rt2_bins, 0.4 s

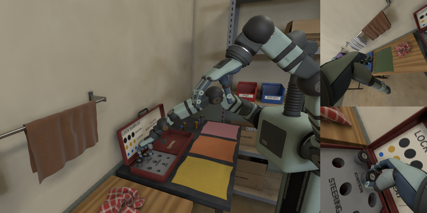R 684 -222 55, 2 -2 -100, 99 -10 3, 26, tips 13 19 104, 20 57 105, 6 58 105, -8 37 47. L 520 213 472, 0 0 -100, -100 0 0, 81, tips 13 10 103, 18 -89 104, 3 -89 105, -11 -90 102. Base. Camera 734 672 616, -14 -94 -30, -99 16 -2

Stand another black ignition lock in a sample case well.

0 128 128 128 128 128 128 159 127 115 131 129 136 130 128 135 130 128 128 128 128 128 128 128 128 128 0 128 128 128 128 128 128 128 128 128 128 128 128 128 128 128
